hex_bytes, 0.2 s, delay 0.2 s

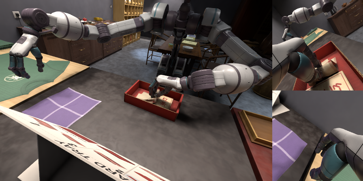R -480 314 555, 0 100 0, -30 0 -95, 52, tips 21 22 153, 30 95 154, 6 94 155. L 141 392 555, -35 92 16, 83 38 -40, 0, tips 22 -46 154, 32 -62 155, 6 -60 154. Base. Camera 1271, 5 56 83, 100 -10 0

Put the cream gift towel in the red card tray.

8008008008008008008F48008008008008008008008008007FF8477FD800800800FFF800800800800800800800800800800800800
